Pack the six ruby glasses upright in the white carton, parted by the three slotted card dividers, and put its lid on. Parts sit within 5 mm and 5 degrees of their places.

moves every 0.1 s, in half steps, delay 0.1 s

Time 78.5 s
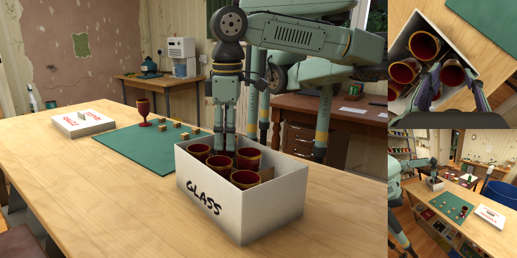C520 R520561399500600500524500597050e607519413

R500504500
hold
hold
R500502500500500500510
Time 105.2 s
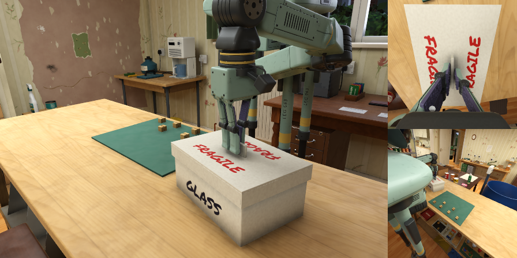C520 R522553378500600500586500551013e590515434

R500492500500500500530
R500470500
R500448500500500500540
R500430500500500500534e481464504
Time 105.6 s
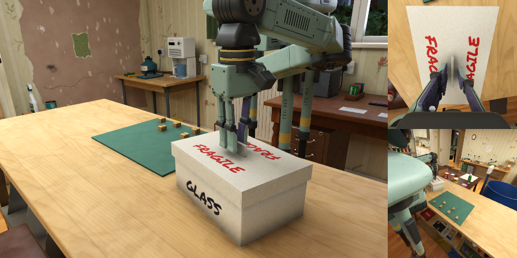C520 R522551378500600500586500551026e589513434

R500426500e480460506
R500438500e481468504
R500452500e483476504
R500470500
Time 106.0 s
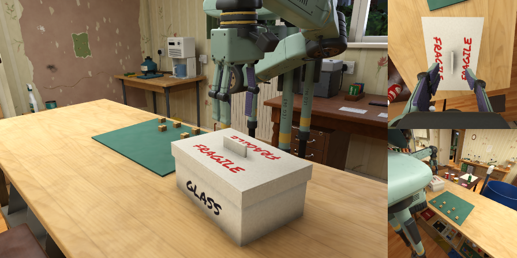C520 R522535378500600500586500551060e584505435

R500482500
hold
hold
hold
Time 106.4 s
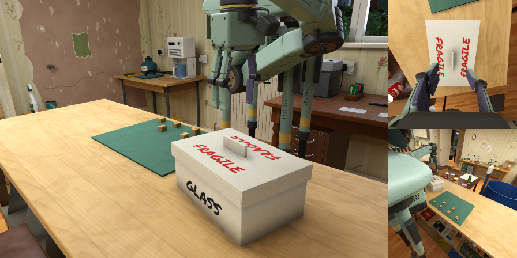C520 R522531378500600500586500551060e583504435

hold
hold
hold
hold
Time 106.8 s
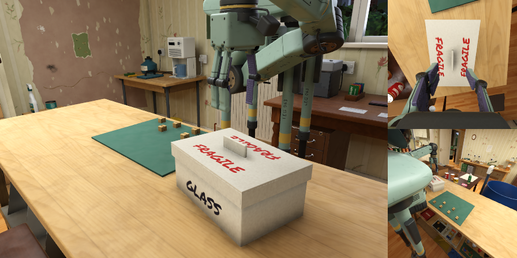C520 R522531378500600500586500551060e583504435

hold
hold
hold
hold
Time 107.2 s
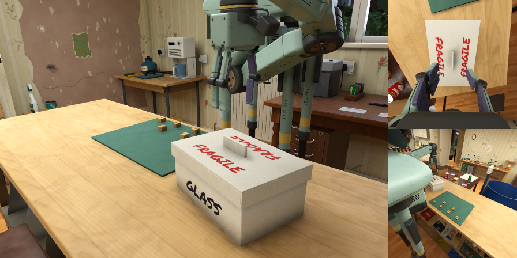C520 R522531378500600500586500551060e583504435

done
